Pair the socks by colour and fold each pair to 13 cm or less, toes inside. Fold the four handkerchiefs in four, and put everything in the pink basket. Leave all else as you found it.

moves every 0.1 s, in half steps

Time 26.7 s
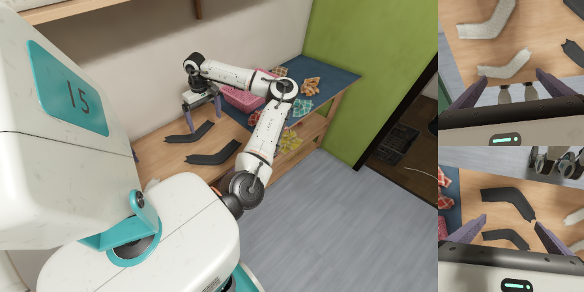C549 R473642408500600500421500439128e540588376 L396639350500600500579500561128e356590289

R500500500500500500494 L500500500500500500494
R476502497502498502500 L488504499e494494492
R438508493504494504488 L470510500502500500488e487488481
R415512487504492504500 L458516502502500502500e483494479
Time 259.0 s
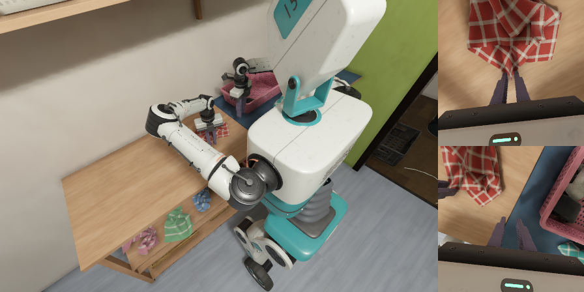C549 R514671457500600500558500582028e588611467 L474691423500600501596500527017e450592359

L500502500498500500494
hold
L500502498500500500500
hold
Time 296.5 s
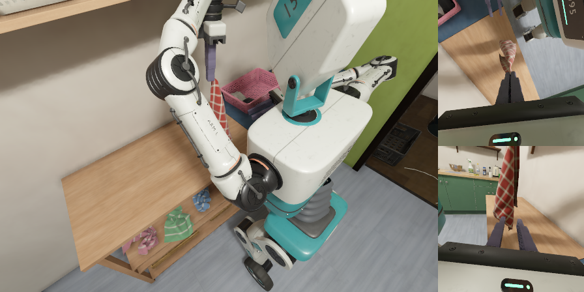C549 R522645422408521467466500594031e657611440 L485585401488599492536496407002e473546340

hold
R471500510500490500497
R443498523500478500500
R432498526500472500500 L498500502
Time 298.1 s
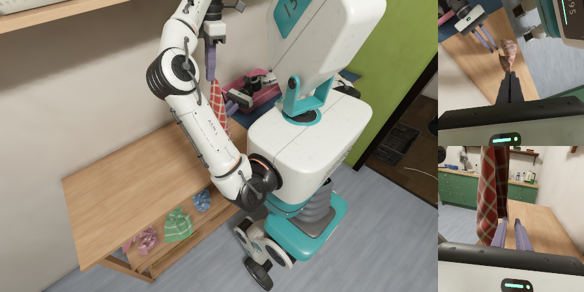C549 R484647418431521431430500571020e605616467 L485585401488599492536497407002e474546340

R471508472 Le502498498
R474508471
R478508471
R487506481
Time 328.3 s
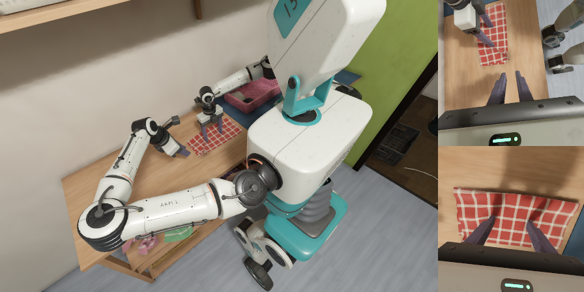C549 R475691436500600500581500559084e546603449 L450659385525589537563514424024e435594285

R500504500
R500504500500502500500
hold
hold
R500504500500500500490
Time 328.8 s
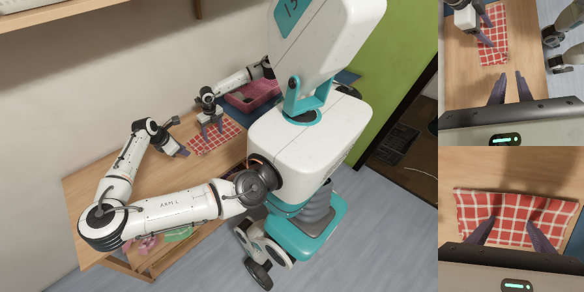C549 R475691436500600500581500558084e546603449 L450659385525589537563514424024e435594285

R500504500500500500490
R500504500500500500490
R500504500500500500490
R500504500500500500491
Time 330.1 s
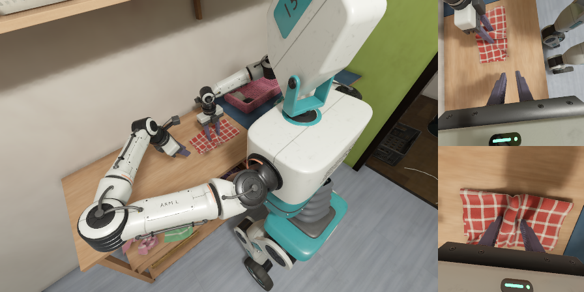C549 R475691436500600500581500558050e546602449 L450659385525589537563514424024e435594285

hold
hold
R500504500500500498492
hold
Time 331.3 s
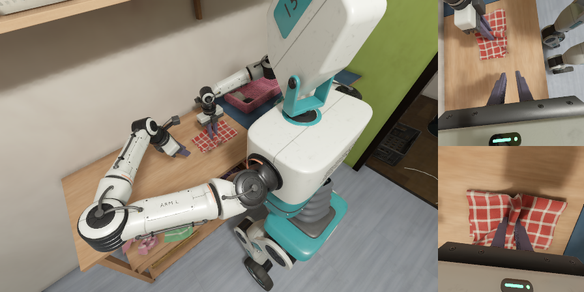C549 R475691436500600500581500558019e546602449 L450659385525589537563514424024e435594285

R502504500500498500490
R502504500500498500490
hold
R502504500500500498494
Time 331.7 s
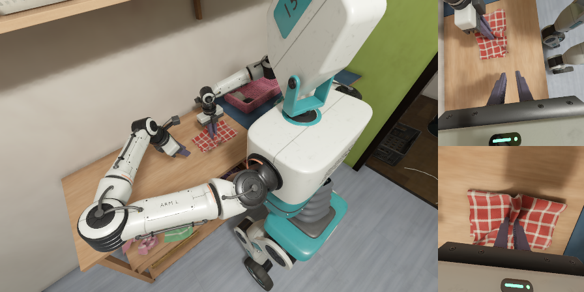C549 R475691436499600500581500559012e547602449 L450659385525589537563514424024e435594285

R502504500500500498494
R502504500500500500494
hold
R502504500500500500495
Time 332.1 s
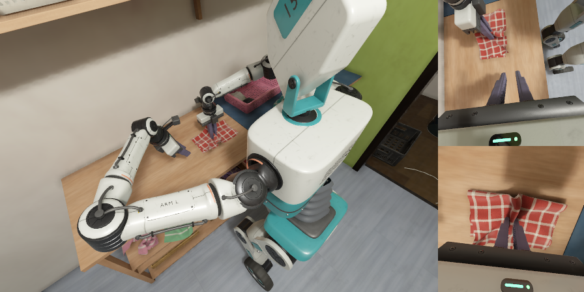C549 R475691436499600500581500559011e547602449 L450659385525589537563514424024e435594285

R502504500500500498495
R502504500500500498495
hold
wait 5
R502498500
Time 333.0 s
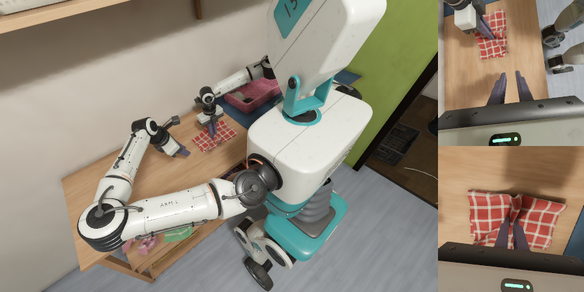C549 R475691436500600500581500558011e546602449 L450659385525589537563514424024e435594285

R502494500500500500510
R502494502500500500508
R502496502500500500525
R504498504
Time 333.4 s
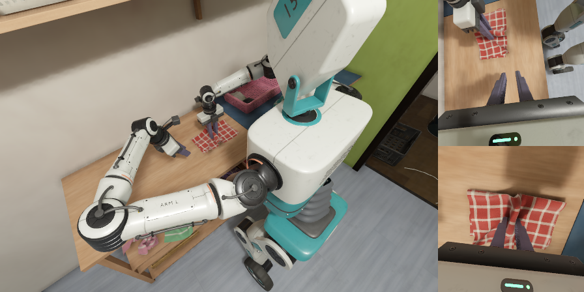C549 R476690436500600500581500558019e547602449 L450659385525589537563514424024e435594285

R506498504
hold
R502500502
hold
hold
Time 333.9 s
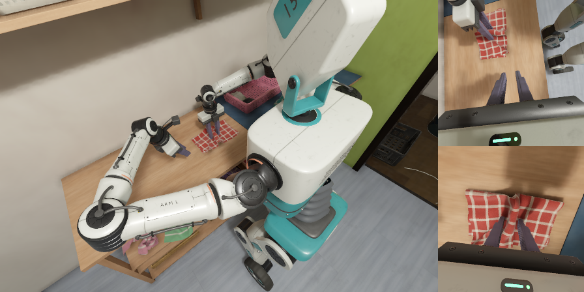C549 R477690437500600500581500558036e548601450 L450659385525589537563514424024e435594285

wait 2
R498504498
R498508498
R500508500
R500506500
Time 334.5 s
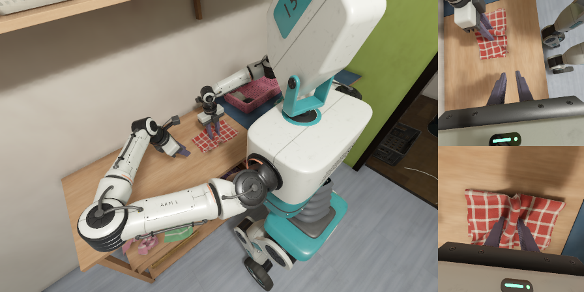C549 R476691437500600500581500558036e547602449 L450659385525589537563514424024e435594285

R500504500
R500504500500500500490 L500500500
R500504500500500500490
R500504500500500500490
R500504500500500500490
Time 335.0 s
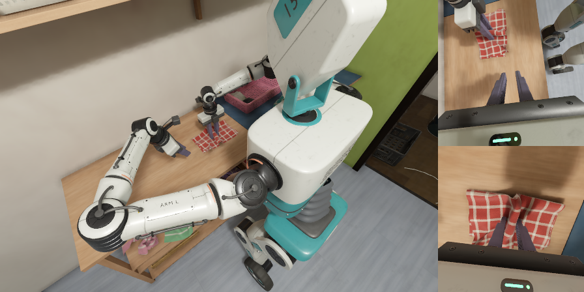C549 R476691437500600500581500558026e547602449 L450659385525589537563514424024e435594285

hold
R502504502500500500503
R502504502500500500493
hold
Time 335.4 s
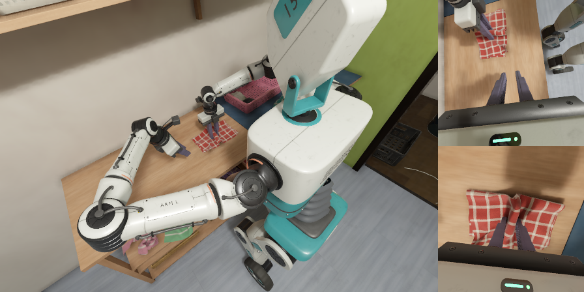C549 R476691437500600500581500558025e548602450 L450659385525589537563514424024e435594285

R500504500
hold
hold
hold
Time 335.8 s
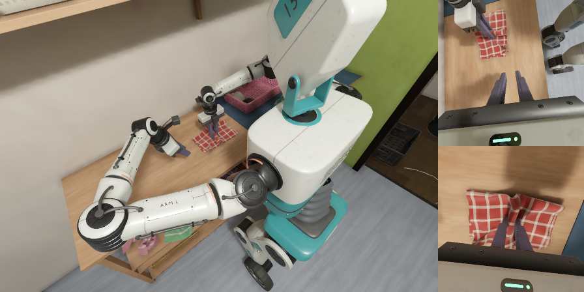C549 R476691437500600500581500558019e547602450 L450659385525589537563514424024e435594285

R500504500500500498492
hold
hold
hold
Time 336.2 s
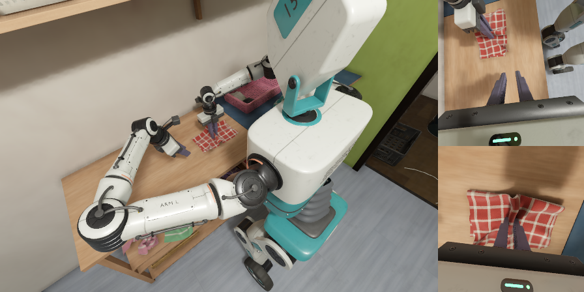C549 R476691437500600500581500558013e547602449 L450659385525589537563514424024e435594285

R502504500500500500494
R502504500500500500494
R502504502500500500495
R502504502500500500495
R502504500500500500495
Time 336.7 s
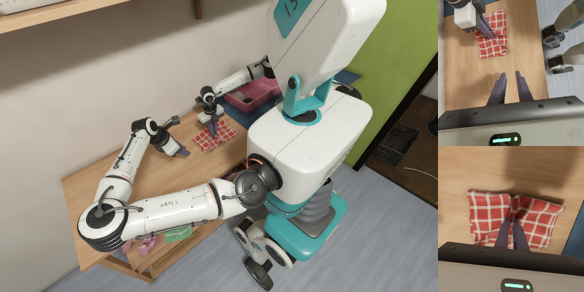C549 R476691437500600500581500558011e547602449 L450659385525589537563514424024e435594285

hold
hold
R502506502
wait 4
R502506502500500498510
hold
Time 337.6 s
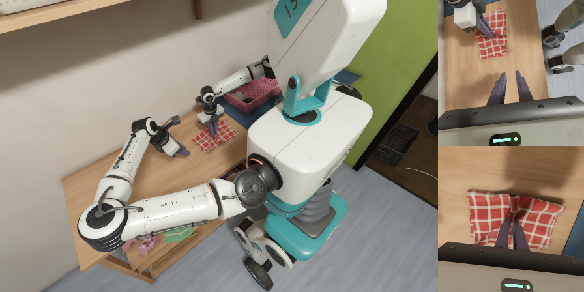C549 R476691437500600501581500558010e547602449 L450659385525589537563514424024e435594285

hold
hold
R502504500
hold
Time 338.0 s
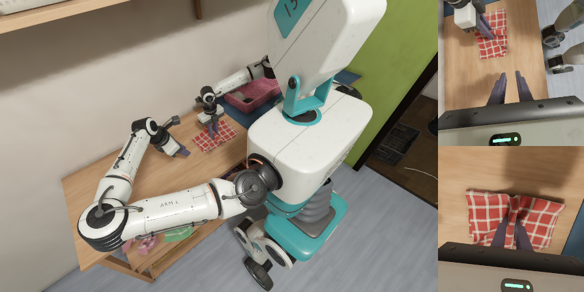C549 R476691437500600501581500558020e547602449 L450659385525589537563514424024e435594285

R500504500500500500512
hold
hold
hold
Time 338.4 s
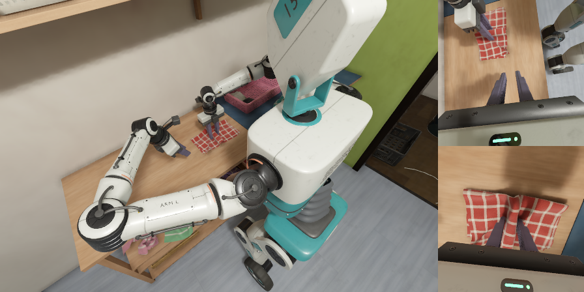C549 R476691437500600501581500558032e547602449 L450659385525589537563514424024e435594285

R500504500500500500512
hold
hold
hold
R502504500500500500513
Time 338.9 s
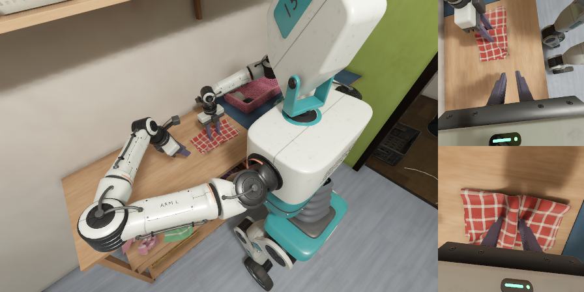C549 R476691437500600500581500558053e547602449 L450659385525589537563514424024e435594285

hold
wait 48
R500504500500500500512
hold
hold
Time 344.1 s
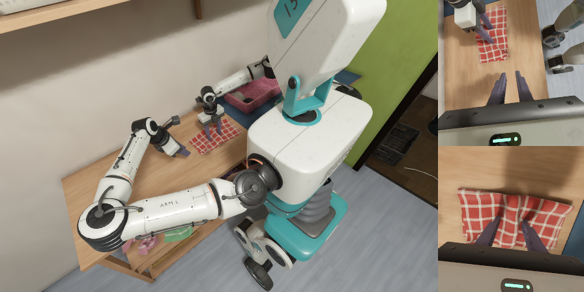C549 R476691437500600500581500558067e547602450 L450659385525589537563514424024e435594285

hold
R500504500500500500512
hold
hold
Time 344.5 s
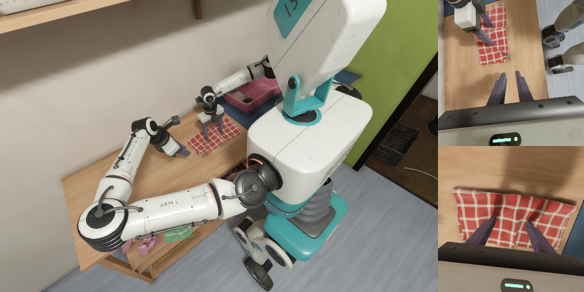C549 R476691437500600500581500558080e547602450 L450659385525589537563514424024e435594285

hold
R502504500500498500512
hold
hold
hold
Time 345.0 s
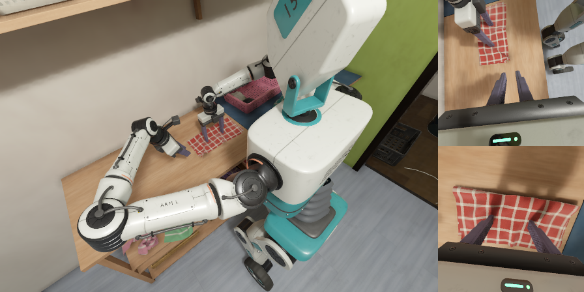C549 R476691437500600501581500559091e548602450 L450659385525589537563514424024e435594285

R500504500498500498513
hold
R500504500500500500500
hold
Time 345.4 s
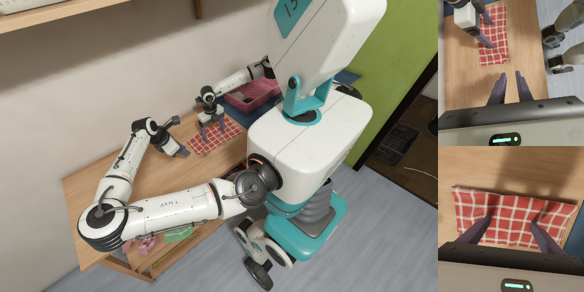C549 R476691437500600500581500559104e547602450 L450659385525589537563514424024e435594285

hold
hold
R500496500
R500482500
R500478500
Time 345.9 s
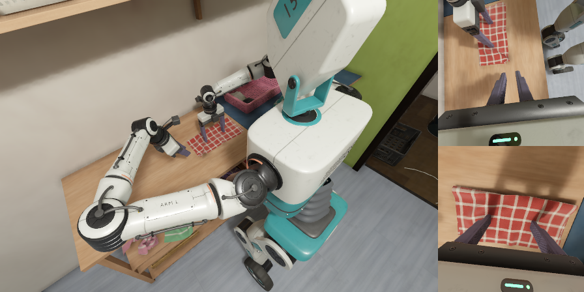C549 R476689437500600500581500559104e548602450 L450659385525589537563514424024e435594285

R500488498
hold
hold
hold
R500500500500502500483
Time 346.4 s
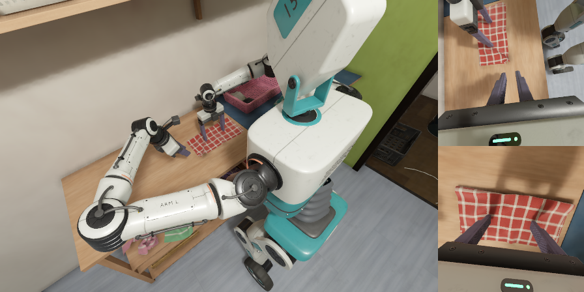C549 R476688437500600500581500558104e548601450 L450659385525589537563514424024e435594285

R500500500500504500466
R500502500
R500504500500502500460
R500504500500504500462
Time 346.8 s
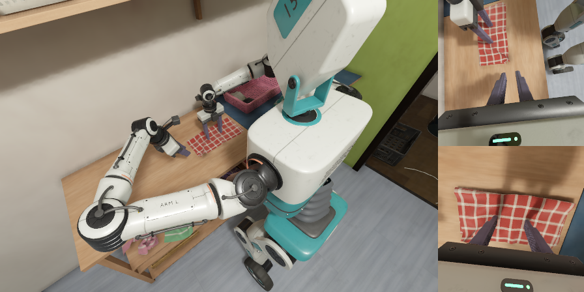C549 R476688437500600500583500556060e548601450 L450659385525589537563514424024e435594285

R500504502
R500508500
R500510500
R500512500
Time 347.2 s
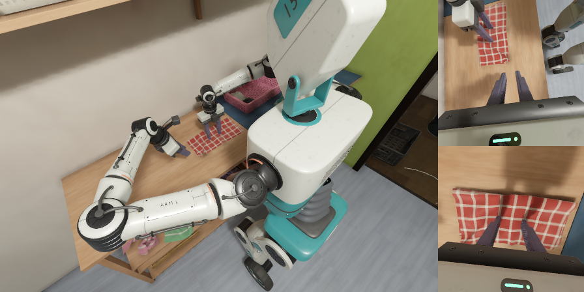C549 R476690437500600500583500556054e547602449 L450659385525589537563514424024e435594285

R500512500
R500508500
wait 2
R500504500500500500490
R500504500500500500490
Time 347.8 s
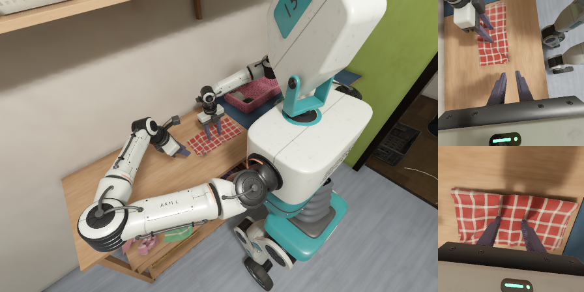C549 R476691437500600500583500556054e547602449 L450659385525589537563514424024e435594285

R500504500500500500490
hold
R502504500500500500503
hold
R500504500500500500494
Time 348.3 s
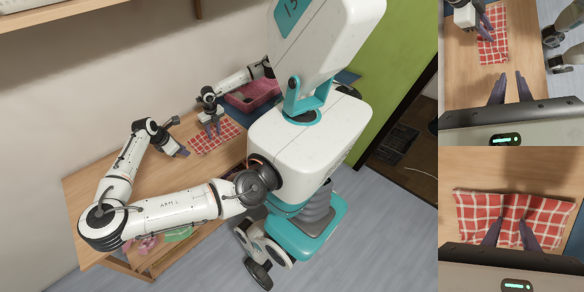C549 R476691437500600500583500556044e548602450 L450659385525589537563514424024e435594285

hold
R502504500500500500490
hold
R500504500500500500503
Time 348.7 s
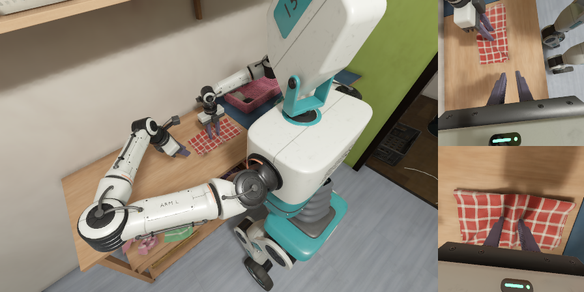C549 R476691437500600500583500556037e548602450 L450659385525589537563514424024e435594285

hold
R500504500500500498494
hold
R502504500500500500490
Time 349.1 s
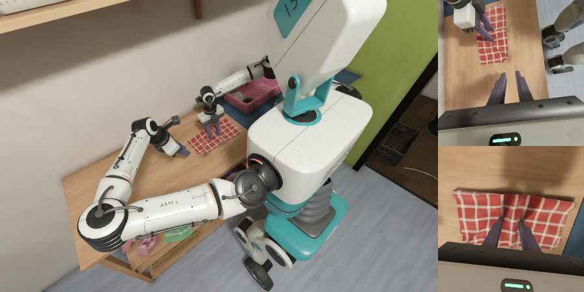C549 R476691437500600500583500555040e547602449 L450659385525589537563514424024e435594285

R502504500500500500490
hold
R500504500500500500503
R500504502500500500495
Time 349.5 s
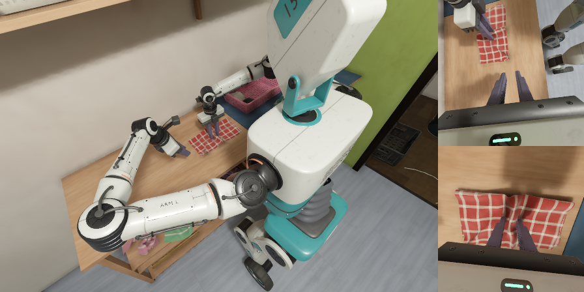C549 R476691437500600500583500555033e547602449 L450659385525589537563514424024e435594285

hold
R500504500500500500490
R502504500500500500490
R502504500500500500490
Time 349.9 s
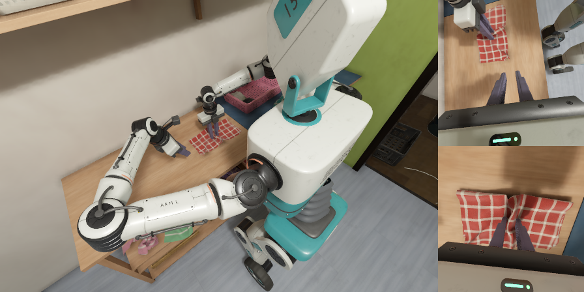C549 R476691437500600500583500555023e547602450 L450659385525589537563514424024e435594285

R500504500500500500503
R500504500500500500495
hold
hold
R500504502500500500490
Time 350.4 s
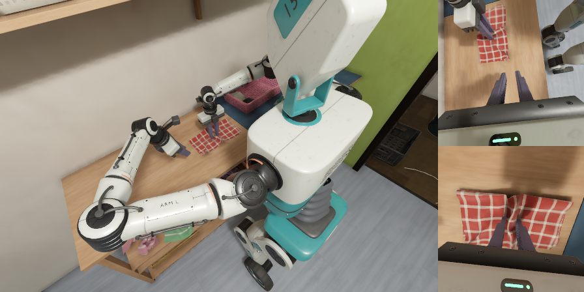C549 R476691437500600500583500555019e547602450 L450659385525589537563514424024e435594285

hold
R500504500500500500503
R500504500500500500495
hold
hold
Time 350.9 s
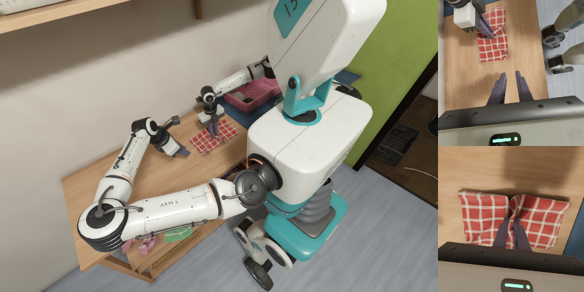C549 R476691437500600500583500555013e547602450 L450659385525589537563514424024e435594285

hold
R502504500500498500494
R502504500500498500494
R500504500500500500495
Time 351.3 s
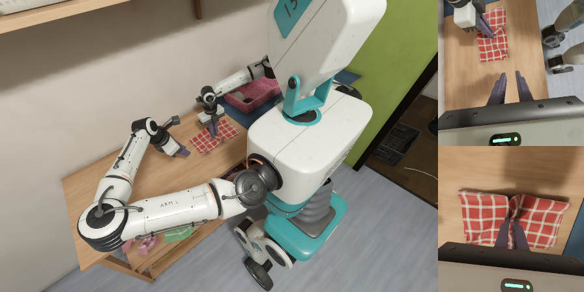C549 R476691437500600500583500556011e548602450 L450659385525589537563514424024e435594285

R500504500500500498495
R500504500500500498495
R500504500500500500500
hold
